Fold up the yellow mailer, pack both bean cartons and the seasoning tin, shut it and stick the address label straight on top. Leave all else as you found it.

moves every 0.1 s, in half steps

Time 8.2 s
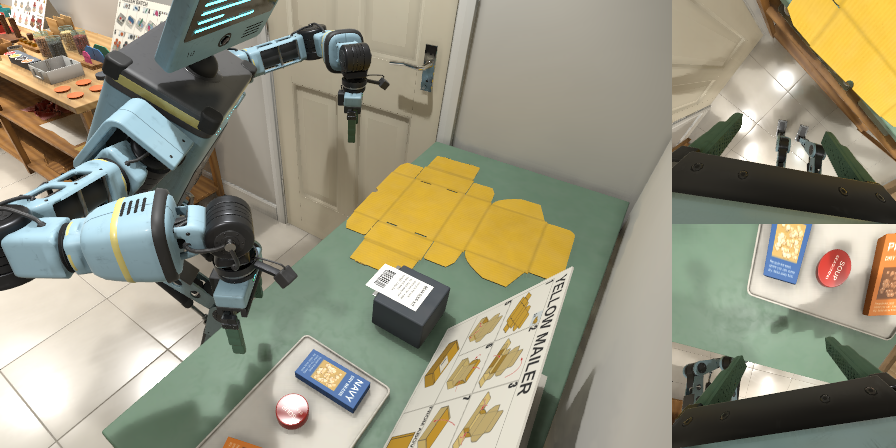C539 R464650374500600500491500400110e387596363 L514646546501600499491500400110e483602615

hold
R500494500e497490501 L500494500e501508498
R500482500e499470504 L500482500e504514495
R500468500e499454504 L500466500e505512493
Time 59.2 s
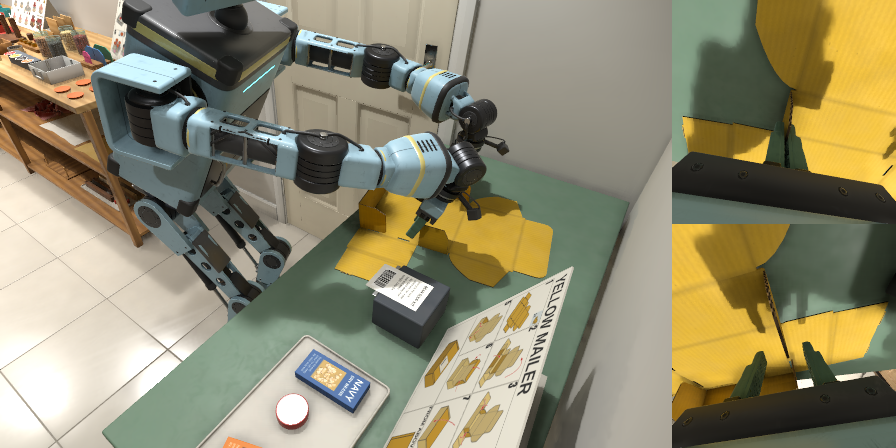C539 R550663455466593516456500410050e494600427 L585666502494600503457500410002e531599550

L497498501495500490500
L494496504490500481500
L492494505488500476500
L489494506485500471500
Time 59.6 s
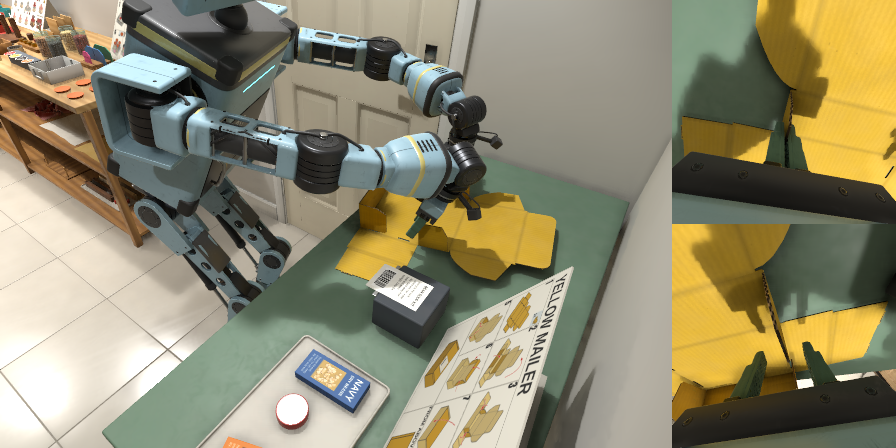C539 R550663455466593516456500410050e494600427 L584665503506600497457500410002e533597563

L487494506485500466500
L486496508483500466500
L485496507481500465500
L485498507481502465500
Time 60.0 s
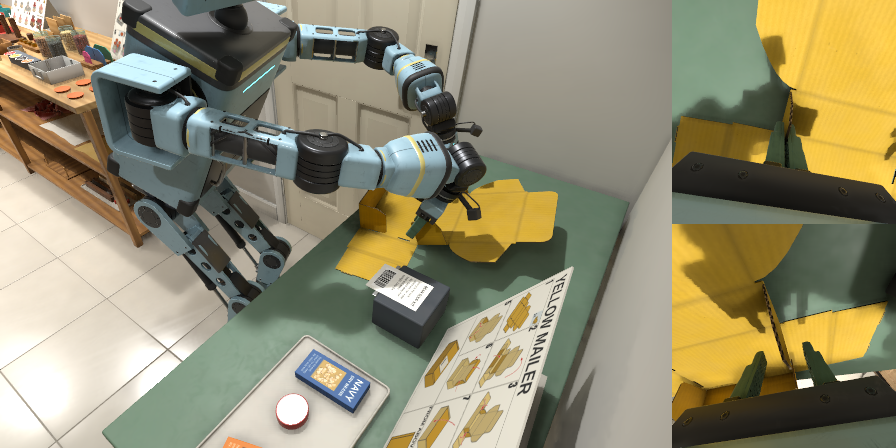C539 R550663455466593516456500410050e494600427 L582663504531594486458500409002e533596580

L485500505483502466500
L485500505484500464500
L487502506484500468500
L492502503490502481500
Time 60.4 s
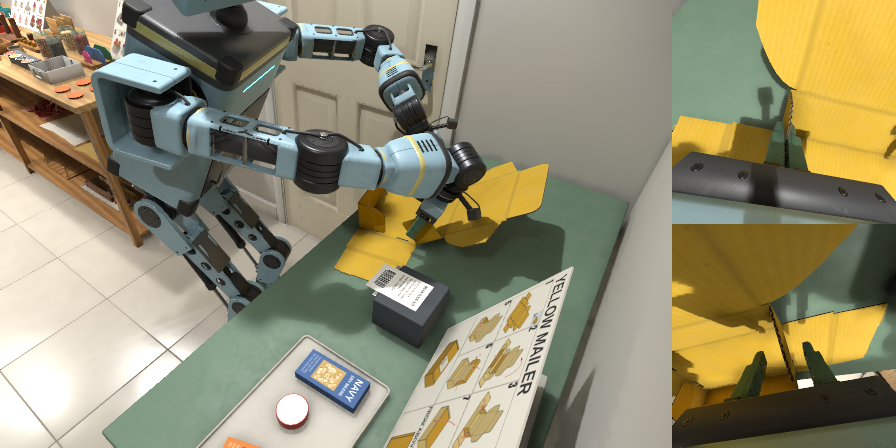C539 R550663455466593516456500410050e494600427 L578662505554581475457500410002e530598591

hold
hold
R500500500500500500460
R500500500500500500460
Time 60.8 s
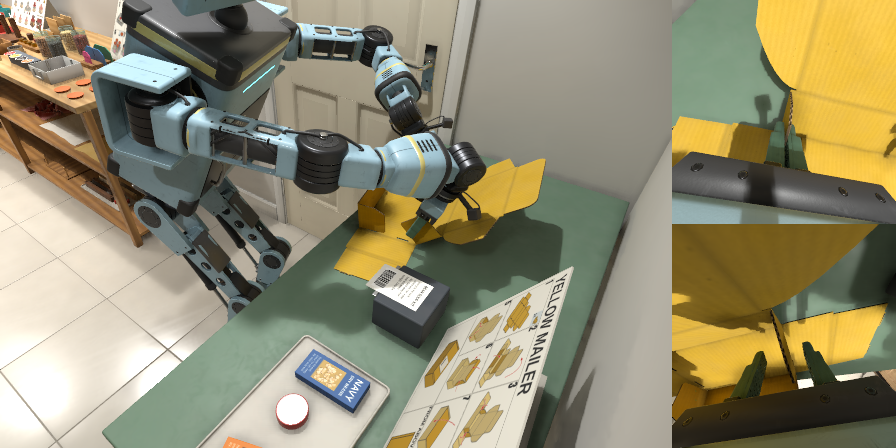C539 R550663455466593516456500410048e494600427 L578662505555579473457500410002e530599592

R502500501500500500460
R502500501500500500466
hold
hold
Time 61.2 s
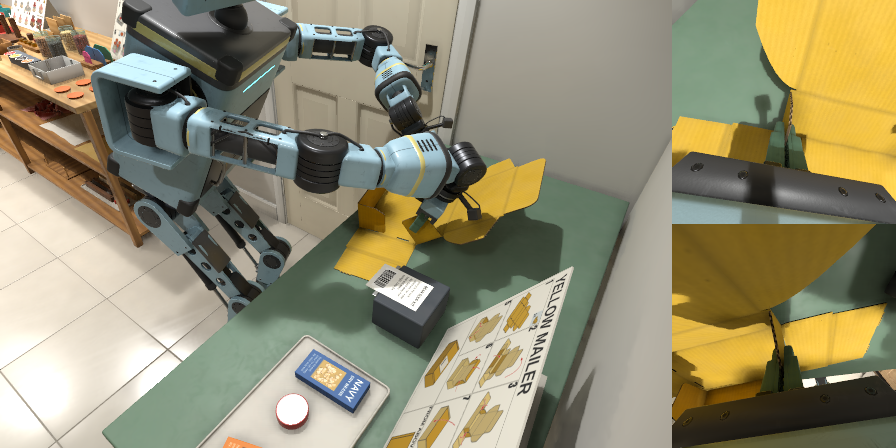C539 R550663455466593516456500410003e494600427 L578662506555579474457500410002e530599592

hold
hold
L501502498498500499538
hold
hold
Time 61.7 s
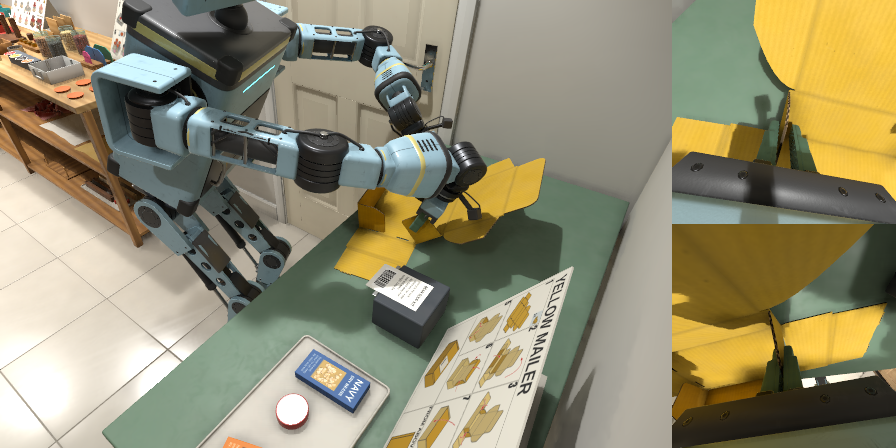C539 R550662455466593516457500410002e494600427 L578663505555579473457499410023e530599592

R500502500
hold
hold
R501502498497500497500 L497494503502500501500
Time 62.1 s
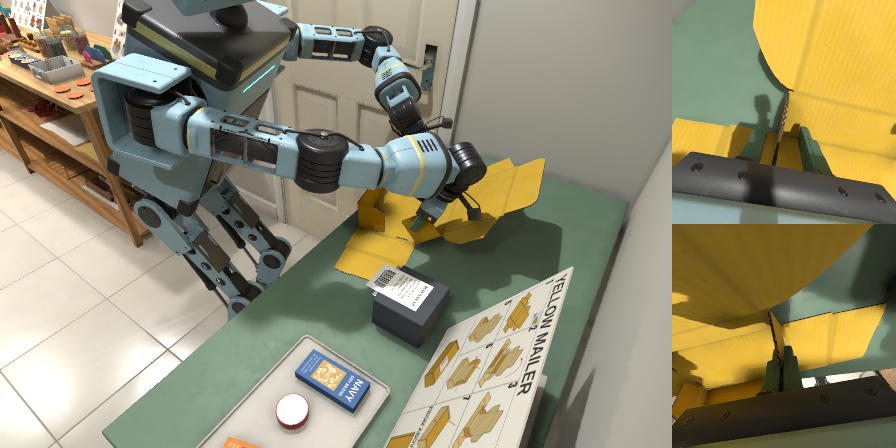C539 R550663455466592516457500410002e494600427 L578663505556579473457500410040e530599592

R497504501492500486500 L479470511505500508500e502470505
R493506502488500474500 L462446520508500518460
R490508503485500466500 L463442540512500524500
R490510505483500466500 L475456565515500529500
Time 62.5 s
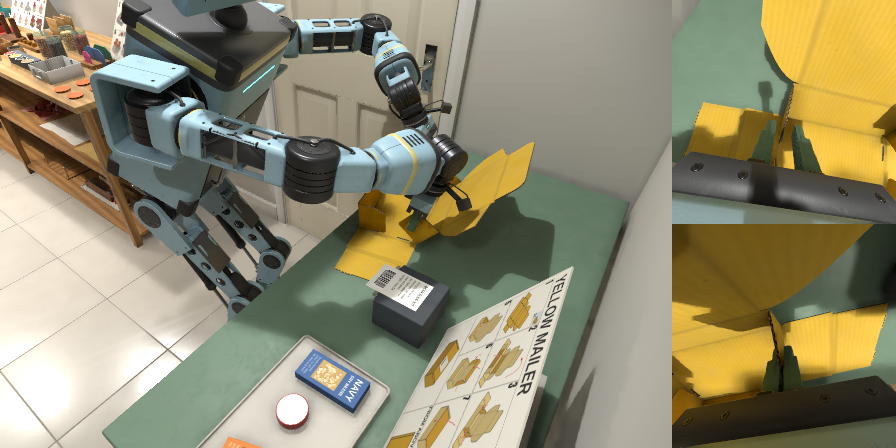C539 R548663456484598508456500410002e491598416 L571652512544587479457500410016e530591596

R489510506483500466500 L491474586515500529500
R489512506483500466500e483478461 L504494596515500529500
R489512506483498466500 L515510600515500529500
R490514505484498468500 L524524595513500528500
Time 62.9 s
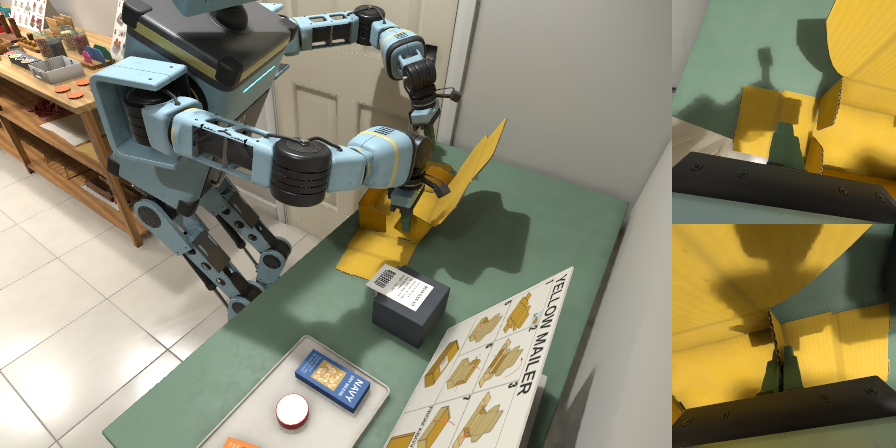C539 R545665458510599496457500410002e487594407 L572652532525596488457500410000e525587606

R492514505482500468500 L528536590513500528500
R492516503482500468500 L533546583513500527500
R492516503483500466500 L533548577514498525500
R492516503482500468500 L530546572512498524500
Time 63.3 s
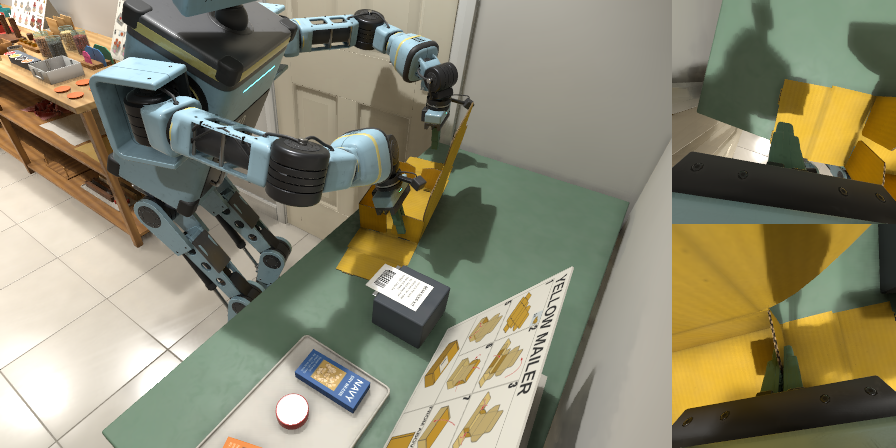C539 R543668458535592484456500410002e486592405 L579662550505600497457500410000e525591607

R495520502489500479500 L520530548507500515500
R497524501495498492500 L509512521
R498522499
hold
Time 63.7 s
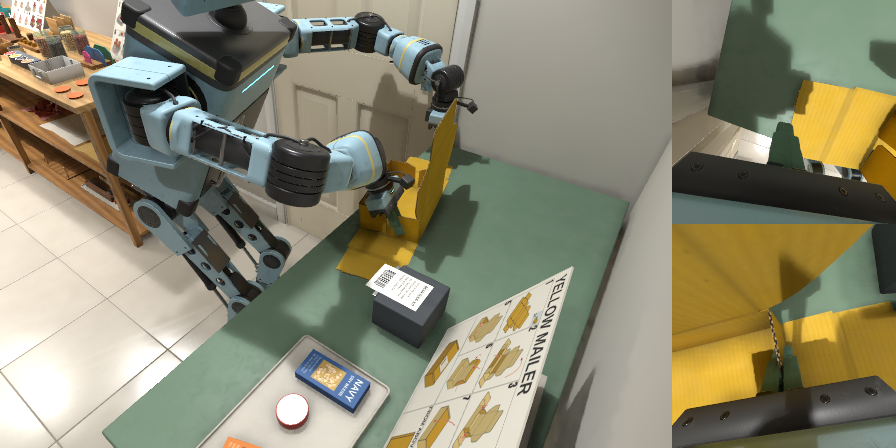C539 R543669459543588480456501410002e486593406 L581664555501600499457499410000e525593606

L503504499502500501500
hold
hold
R501522498503500503500 L498516506495498502500e494500510
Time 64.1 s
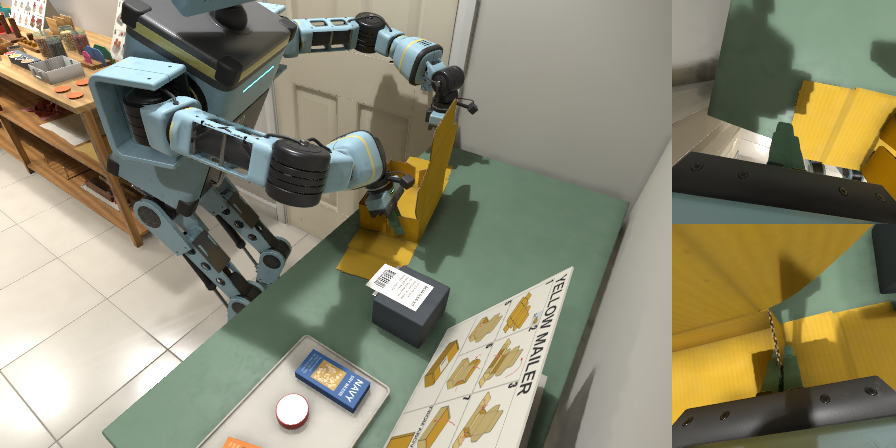C539 R543669459543588480456501410002e487593406 L581665555500600499457499410000e526593605

R501520498507500503500 L492538514487494506500
R499520497510500502500 L492548510485494507500
R499520497511498500500 L494542498483498506500
R501520498508498501500 L494526483482500508500
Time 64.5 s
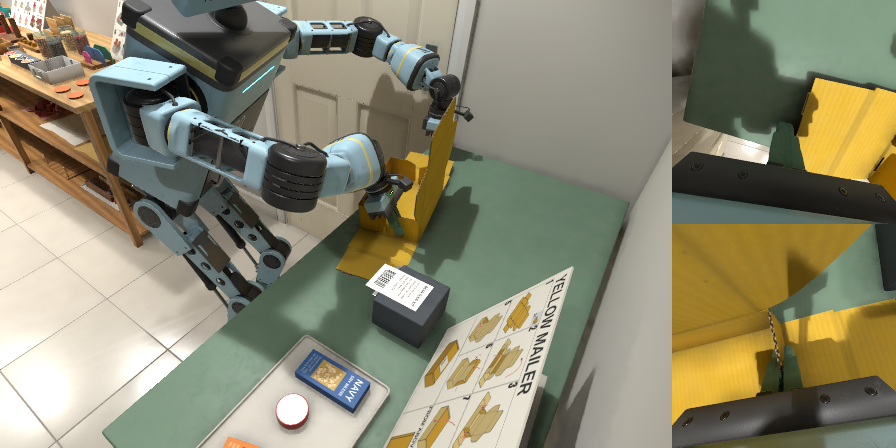C539 R543669458545588485457507410002e485594404 L579673555496599487460487410000e524597608

L489516479484500509500
L491502484485500507500
L494486487483500506500
R500522504500500506500 L494468489483498506500
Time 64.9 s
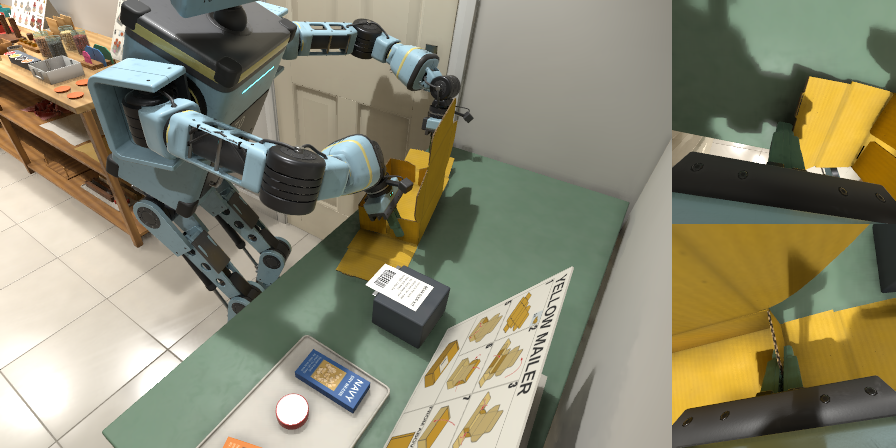C539 R543669457545588484456506410002e485594403 L577670550491597476459475412000e523598609

R502522507498500506500 L495452492481498504500
R502522507497500507500 L495444490480498503500
R501522509495498507500 L493440485481498506500
L488436470483500506500
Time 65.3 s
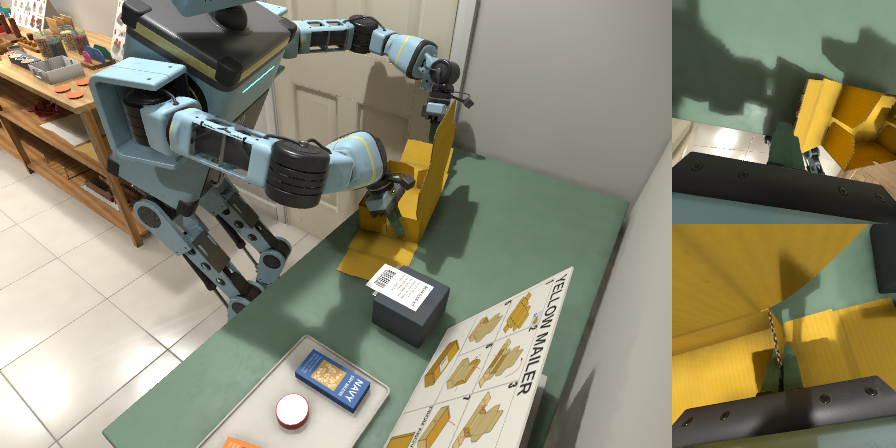C539 R543669459542588480455501411002e486594406 L575658547489592463461462416000e521596613

R499522504499496504500 L483436455485502505513e499478504
L479444447486502503500
L481454448489500502525
R499518502502498507500 L481466450493500502500
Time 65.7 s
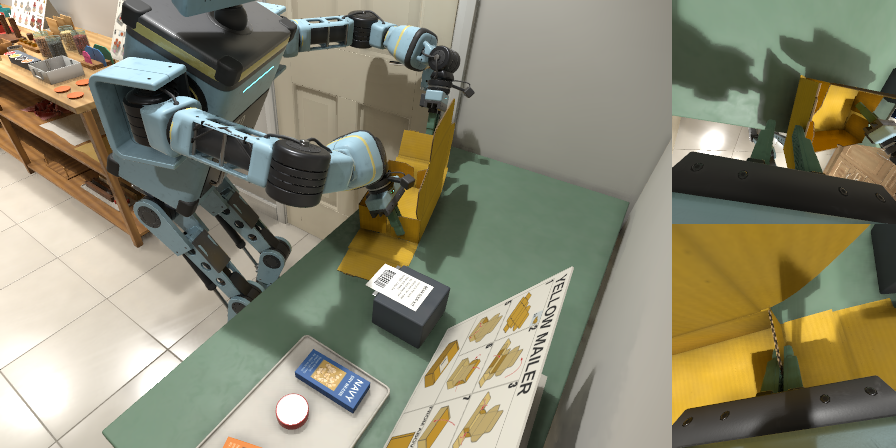C539 R543669459543588479456500410002e487594406 L570646536487588455462454420025e521592614

R499514502503498510500 L479474447496500500512
R500508500505498510500 L480486445500500500500
R500504500505498510500 L479498447503500499500
R499504502503498510500 L482528457508500497500
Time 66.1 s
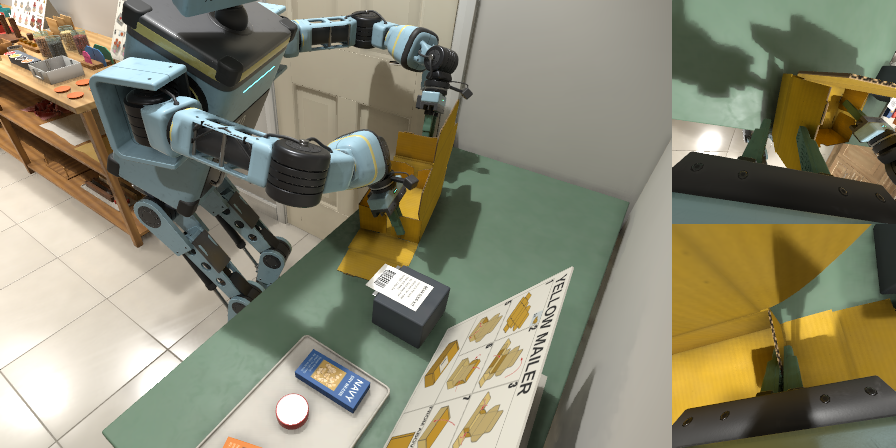C539 R543669458539590481456500410002e486593406 L566644525488589456461455420037e524591610

L488562474510500495500e510508478
L489560479513500494500
L491534479515500493500
R497506501 L490514475519498490500
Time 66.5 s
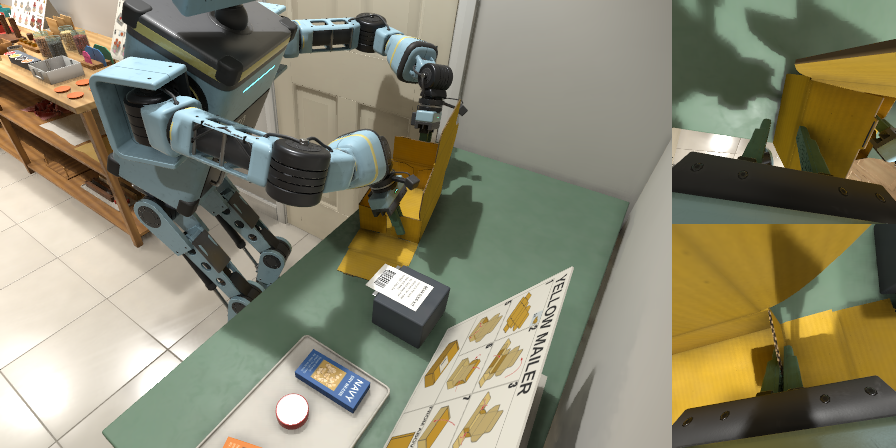C539 R543669458538591482456500410002e486593406 L563653520492593465460465415036e526592604

L490506475522498487500
L491510473525498486500
L494514472525498486500
R499506502501498503500 L499518474521498484500
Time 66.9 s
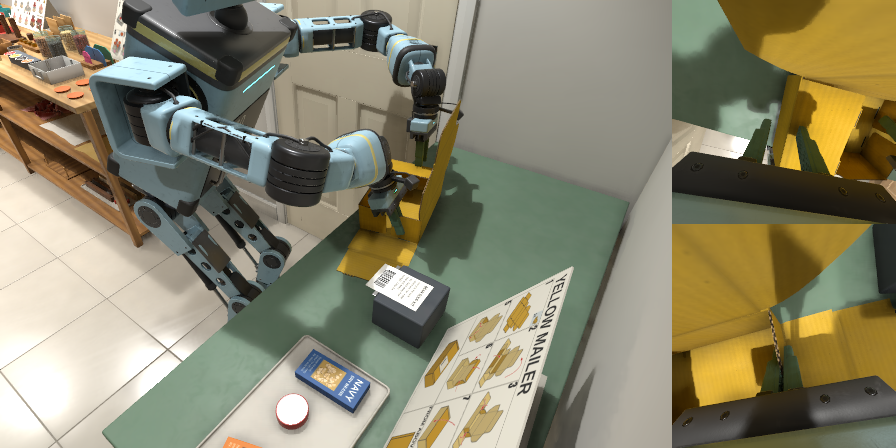C539 R543669458538591481456500410002e486593406 L562655515503598483459485410036e530589596

L503522480515498478500
L505530487510496474500
L504534489505496470500
L506540490500496472500
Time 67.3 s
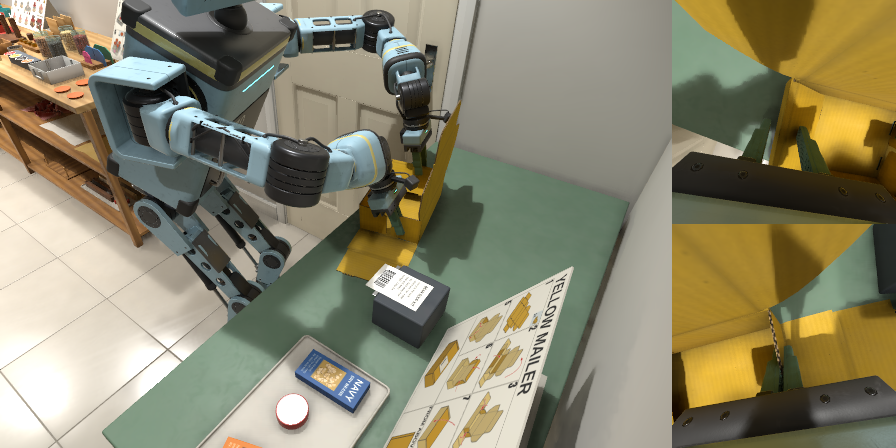C539 R543669458538591482456500410002e486593405 L562659512523597488459499409037e531588590

L507546492494498476500
L508544495493500480500
L507542498492500482500e499520504
L509536499494500487500
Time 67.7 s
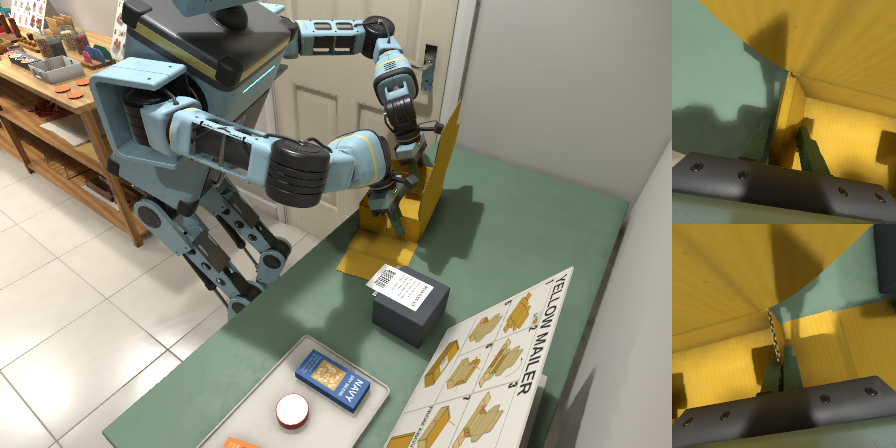C539 R543669458538591482456500410002e486593405 L564668510536592483459499409037e531592591

L510532502
L508522501501500498500
hold
hold
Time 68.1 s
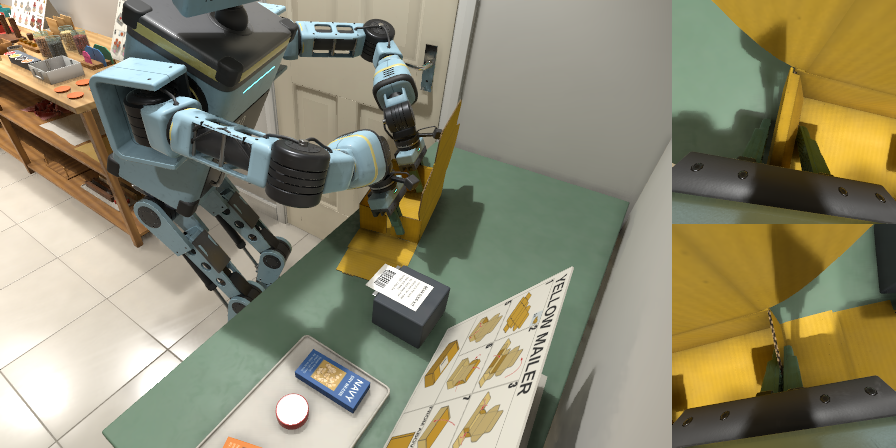C539 R543669458538591482456500410002e486593405 L565671510537591483459500409037e531594590

L508504514500500500463
L510504523
L509504523
L507504515504498500500
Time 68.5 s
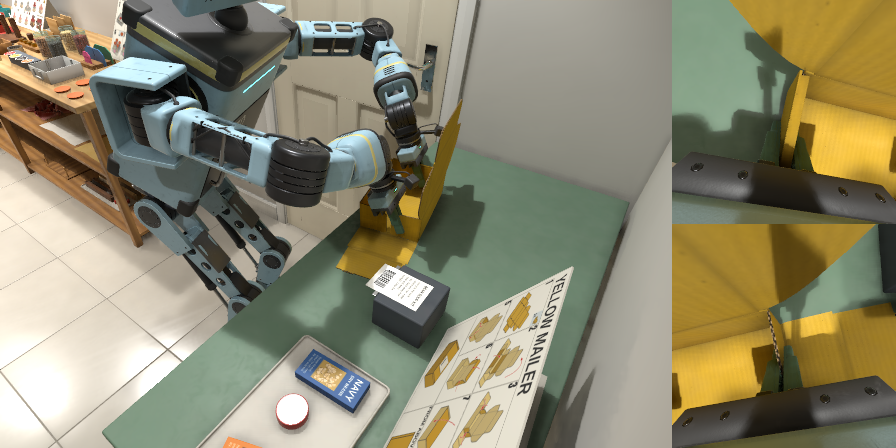C539 R543669459538591483458501409002e486593406 L566671513538591482459499409009e530594593

hold
hold
L502518501502498501497
L502528501
L502530501
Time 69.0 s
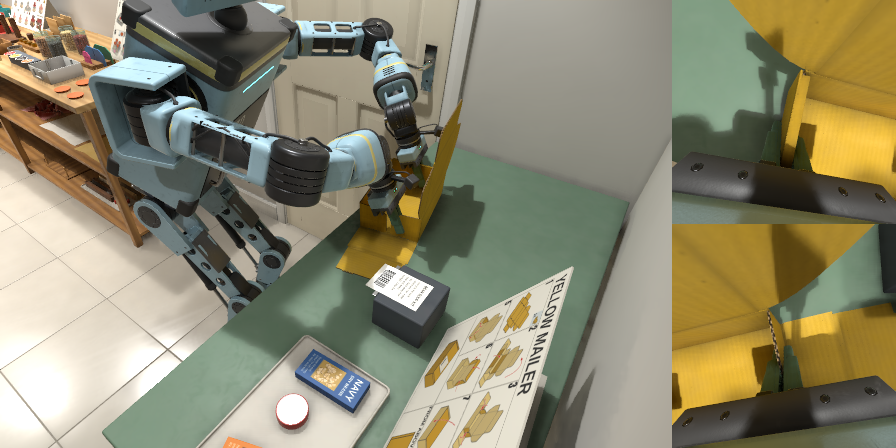C539 R543669459538591483458501409002e486593406 L566671513538591483459500409009e530595593

L502528501502498501507
hold
L502522501
hold
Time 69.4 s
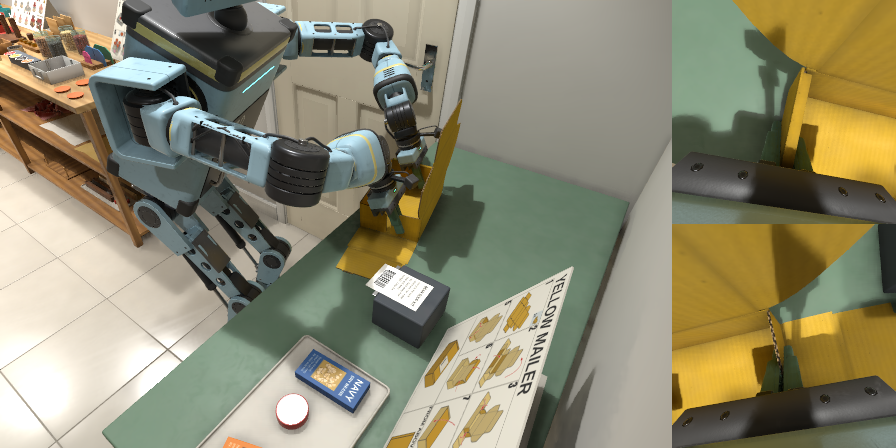C539 R543669459539591483458501409002e486593406 L566672513538591483459500409010e531595592

hold
R503502499500500500500
hold
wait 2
R503502499500500500538
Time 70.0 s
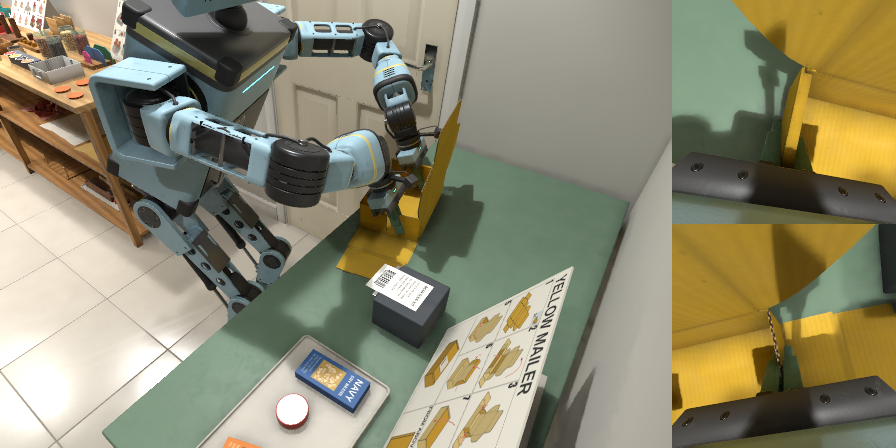C539 R543669459539591483458501409002e486593406 L566672513538591483459500409009e531595592

hold
hold
hold
hold
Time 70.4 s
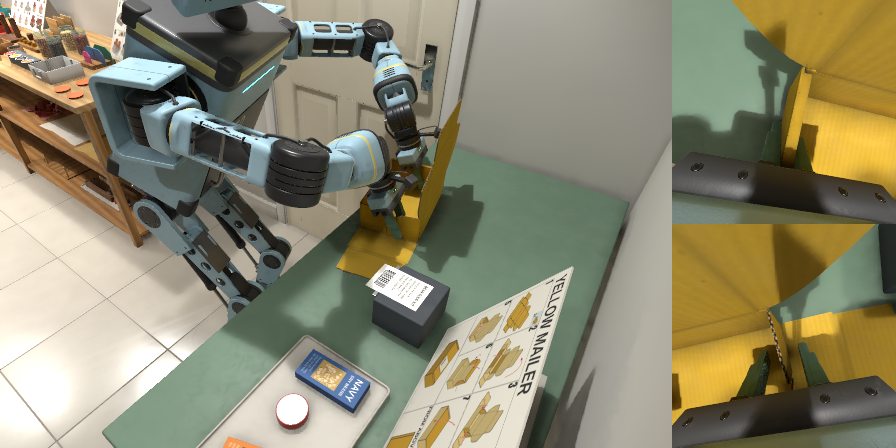C539 R543669459539590483458501409040e486593406 L566672513538591483459500409009e531595592

hold
R496488500500502504500
R483456506501504509500
R472426511503502510500
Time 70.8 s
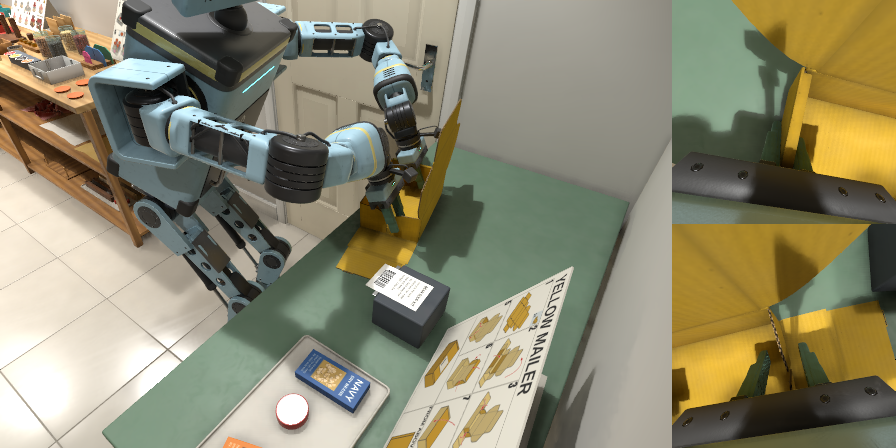C539 R540662460535592483457500410040e486591405 L566672513538591483459500409009e531595592

R467414513505500508500
R468424501505500510460
R470450467505500515500
R472478434508500518500
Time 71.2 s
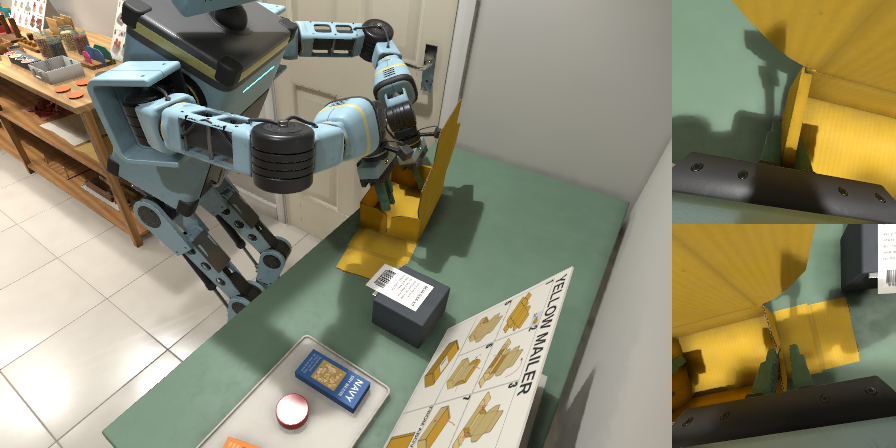C539 R532649457527595487457500410010e482582399 L566672513538591483459500409009e531595592

R473502415510500519500
R472516410508500518500
R469530413507500520500e444510444
R467538419507502520500e446514451
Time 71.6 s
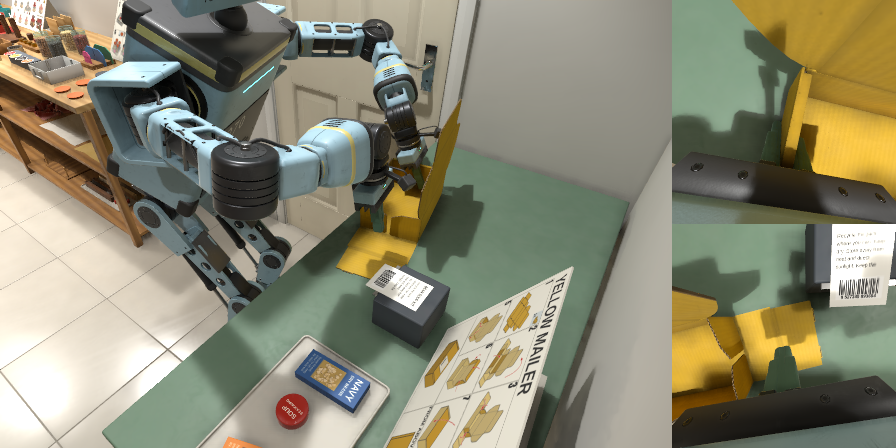C539 R525653438514599493457500410000e470583386 L566672513538591483459500409009e531595592

R465544423508502518500e446520456
R462548426508500518500e452522464
R464550431508500518500e458522471
R474538445506500513500
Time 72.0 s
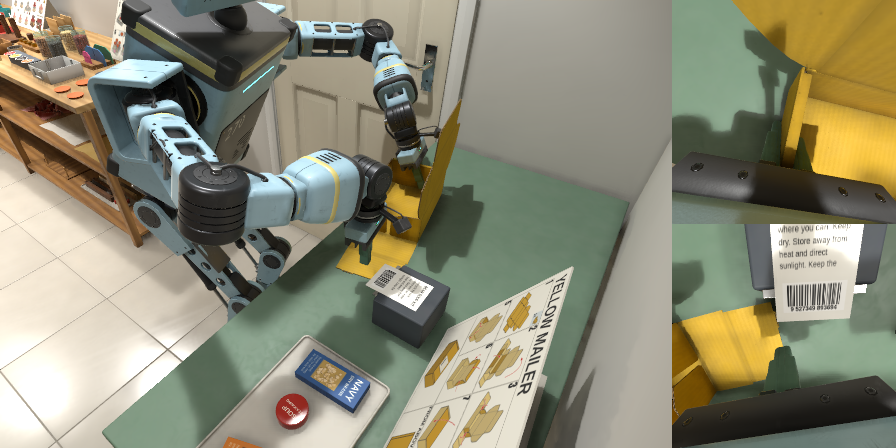C539 R518662423501600499456500410000e459588378 L566672513538591483459500409009e531595592

R485522471
hold
hold
hold
hold
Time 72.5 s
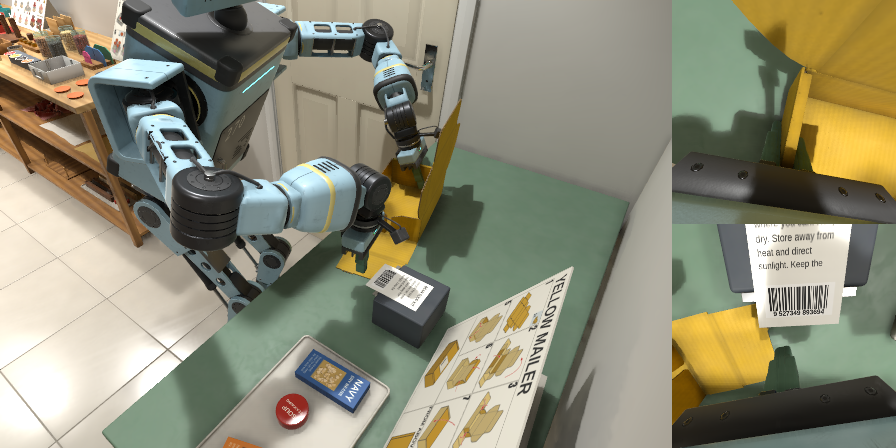C539 R516664421500600500457500410000e457589376 L566672513538591483459500409009e531595592

R504500500
R507502498
R507502498
hold
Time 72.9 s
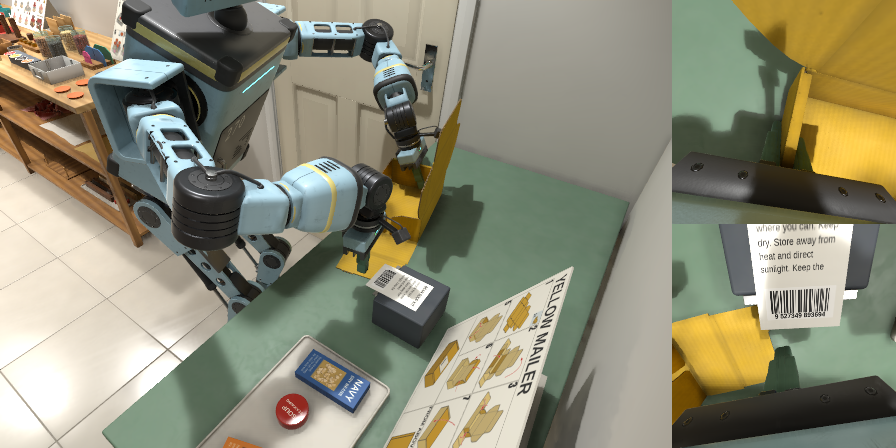C539 R517664420500600500457500410000e457589376 L566672513538591483459500409009e531595592

hold
R492524505507500498500 L502520501497498503490
R482546508515500495500 L500520500492498503500
R488550510518500492500 L500520500492498503500
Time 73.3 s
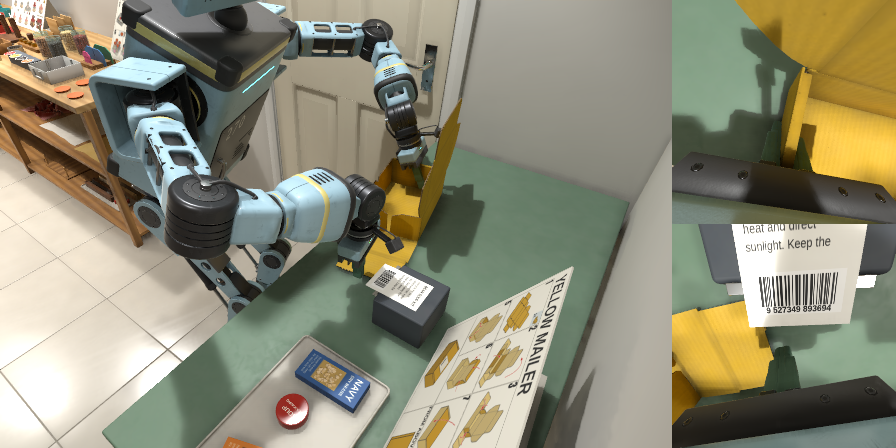C539 R514670422503600507457507410000e454592375 L566672513536591480459497409009e530595594

R502538511516500491500 L500520500492498503500
R512522519516500491500 L500520500492498503500
R514508525516502491500
R512490519514500490500
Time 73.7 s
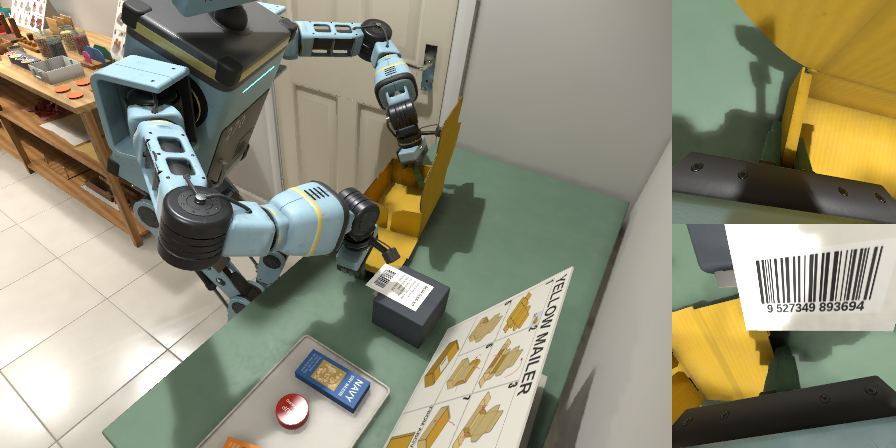C539 R516673426509598518457520412000e452596374 L566672513535591478459493409009e530596595

R510472514512500490500 L500520500500498500500
R513454518513500488500 L501520498503498499500
R516442521515500489500 L501520498505500498500
R520438525515500489500e488480493 L501520498505500498500
